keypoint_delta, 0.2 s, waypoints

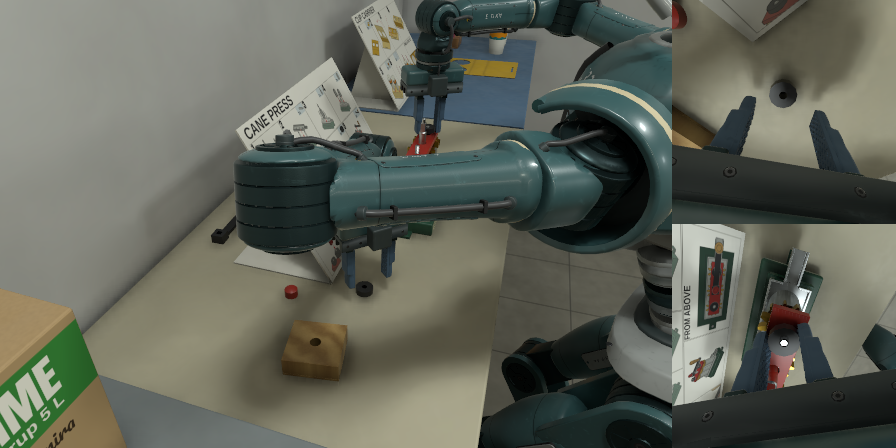R 178 406 980, 0 100 1, 99 0 16, 28. L 42 522 653, 1 100 0, 92 0 40, 55. Base. Camera 570, -1 55 84, 100 2 0

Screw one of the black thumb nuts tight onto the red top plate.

R501501500510499520485499479 L500500499 B500500500
